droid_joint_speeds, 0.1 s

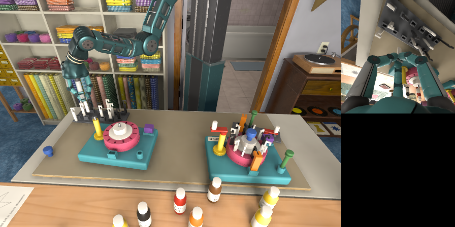R joints -12 25 87 -24 -81 -135, 567 72 152, 3 9 -100, -83 56 3, 1, tips 0 -9 152, 8 5 152, -8 4 152. Torso joints 839. Base. Camera 570 830 559, -39 -70 -59, -87 49 0

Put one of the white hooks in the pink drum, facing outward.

[-0.04, 0.09, 0.19, 0.39, -0.47, 1.26, 1.00, 0.000, 0.000, 0.000, 0.000, 0.000, 0.000, 0.000, 0.000, 0.000, 0.000, 0.000, 0.000, 0.00]
